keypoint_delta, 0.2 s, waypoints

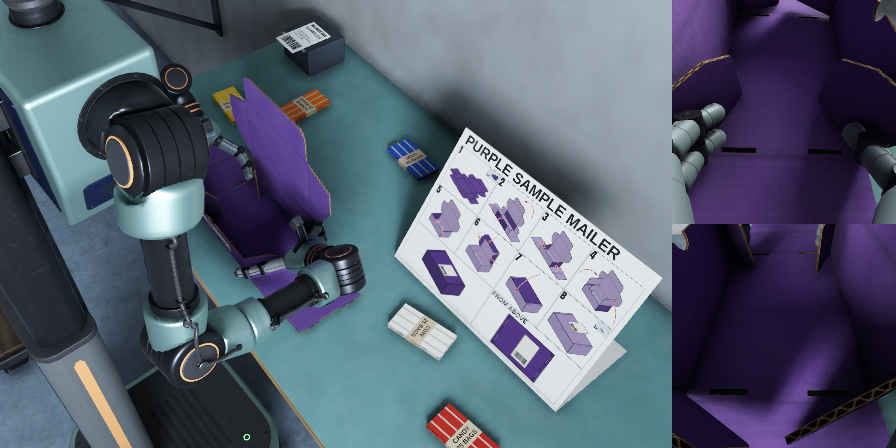R -118 1126 889, -54 53 66, 77 0 63, 126, tips 0 -101 126, 12 94 133, -12 91 136. L -240 1115 1046, 45 62 -64, -82 0 -57, 97, tips 0 58 145, 12 -55 147, -12 -57 147. Base. Camera 1150, 0 77 64, 100 0 0

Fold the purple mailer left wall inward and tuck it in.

R499500501t500499500i500497502m500499500 L514500479494499495509499507t500506501i500493500m500496500 B500500500
